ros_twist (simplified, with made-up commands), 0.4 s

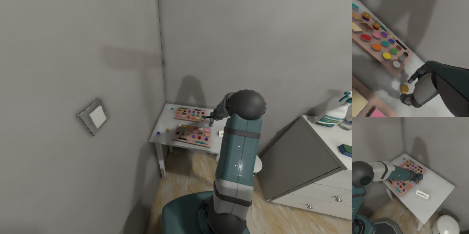R 613 -210 23, 0 0 -100, 93 -38 0, 20, tips 15 22 124, 15 71 125, 6 44 74. Base. Camera 22 160 687, 72 -11 -68, -15 -99 0

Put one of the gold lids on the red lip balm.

twist: {linear: {x: 0.000, y: 0.000, z: -0.016}, angular: {x: 0.00, y: 0.00, z: 0.00}}
gripper: {position: 0.012}
thumb: {thumb_x: 0.000, thumb_y: 0.009, thumb_z: 0.000}
index: {index_x: 0.000, index_y: -0.012, index_z: 0.000}
middle: {middle_x: 0.000, middle_y: 0.000, middle_z: 0.000}
cmd_vel: {linear: {x: 0.000, y: 0.000}, angular: {z: 0.000}}
